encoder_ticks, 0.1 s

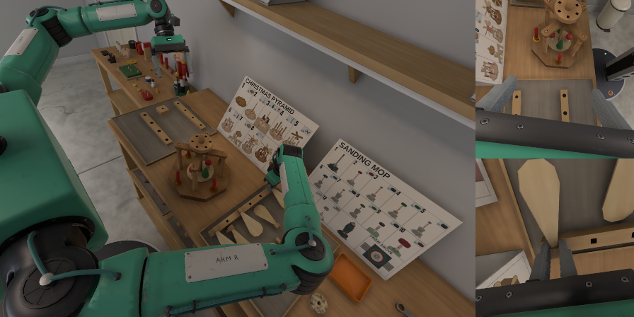R joints 87 34 -100 76 -88 75 -48, 700 -215 44, 1 5 -100, -100 0 -1, 13. L joints 104 60 -89 91 132 -87 -64, 579 285 328, -11 -61 -79, -99 17 1, 110. Torso joints 617. Base. Camera 181 -432 773, 52 42 -74, 74 -65 14
3032,2434,912,2914,1043,2901,1502,13,3232,2728,1033,3085,3553,1056,1318,110,617,0,0,2048

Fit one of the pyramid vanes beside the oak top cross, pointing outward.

3033,2434,913,2914,1044,2903,1501,0,3232,2728,1033,3085,3553,1056,1318,110,617,0,0,2048
